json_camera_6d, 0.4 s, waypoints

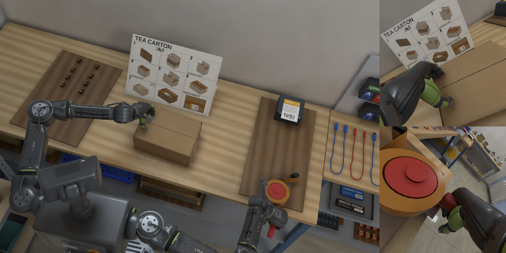R 353 395 1659, -7 51 86, 99 17 -2, 10, tips -3 7 124, 19 32 91, 5 31 88, -8 27 87, -19 30 87. L -179 -25 1712, 16 54 83, -32 82 -47, 68, tips 15 -5 124, 21 -88 125, 4 -88 125, -12 -89 121, -27 -91 109. Base. Camera 1582, 7 -52 -85
{"right": {"position": [0.353, 0.395, 1.659], "rotation": [0.156, -0.842, 0.516, 0.985, 0.170, -0.021], "gripper": 0.010, "thumb": [-0.003, 0.007, 0.124], "index": [0.019, 0.032, 0.091], "middle": [0.005, 0.031, 0.088], "ring": [-0.008, 0.027, 0.087], "little": [-0.019, 0.030, 0.087]}, "left": {"position": [-0.179, -0.025, 1.712], "rotation": [0.933, 0.186, -0.308, -0.320, 0.821, -0.473], "gripper": 0.068, "thumb": [0.015, -0.005, 0.124], "index": [0.021, -0.088, 0.125], "middle": [0.004, -0.088, 0.125], "ring": [-0.012, -0.089, 0.121], "little": [-0.027, -0.091, 0.109]}, "base": [0.000, 0.000, 0.000]}

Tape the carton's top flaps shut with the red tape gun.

{"right": {"position": [0.353, 0.394, 1.659], "rotation": [0.156, -0.841, 0.518, 0.985, 0.170, -0.021], "gripper": 0.002, "thumb": [-0.008, 0.012, 0.123], "index": [0.019, 0.032, 0.096], "middle": [0.005, 0.030, 0.090], "ring": [-0.008, 0.027, 0.087], "little": [-0.016, 0.032, 0.088]}, "left": {"position": [-0.178, -0.019, 1.721], "rotation": [0.934, 0.188, -0.304, -0.319, 0.822, -0.471], "gripper": 0.064, "thumb": [0.016, -0.008, 0.125], "index": [0.021, -0.088, 0.125], "middle": [0.003, -0.085, 0.124], "ring": [-0.012, -0.088, 0.121], "little": [-0.027, -0.091, 0.109]}, "base": [0.000, 0.000, 0.000]}
